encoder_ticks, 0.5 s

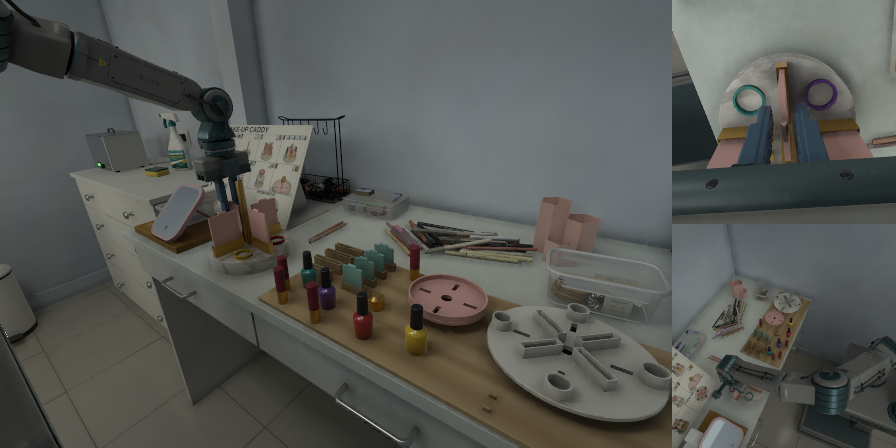R joints -61 66 -59 80 59 66 89, 594 291 115, 0 0 -100, 100 -10 0, 19. Torso joints 512. Base. Camera 177 -368 349, 72 59 -37, 61 -79 -7
1358,2799,1379,2961,2714,2803,3066,19,512,0,0,2048

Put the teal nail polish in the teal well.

1356,2786,1373,2960,2704,2813,3071,34,512,0,0,2048
